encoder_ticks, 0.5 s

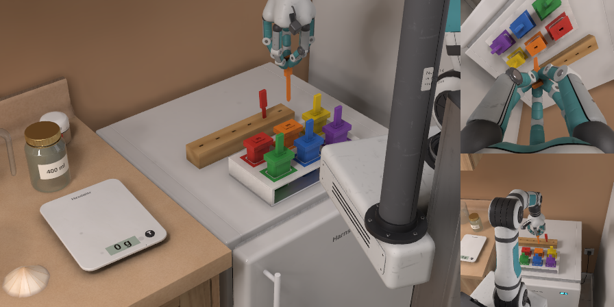R joints -18 15 113 0 53 -4, 509 150 252, 0 0 -100, 92 38 0, 5, tips 0 -9 146, 14 -5 147, 6 9 146, -7 9 146, -14 -5 147. Torso joints 769. Base. Camera -811 638 1001, 79 -22 -57, -27 -96 -1
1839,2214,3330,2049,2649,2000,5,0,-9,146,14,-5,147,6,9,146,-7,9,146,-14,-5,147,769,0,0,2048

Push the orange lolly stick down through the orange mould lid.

1854,2238,3369,2083,2580,1949,0,0,3,138,-8,1,133,-5,-8,133,5,-7,133,9,0,133,769,0,0,2048
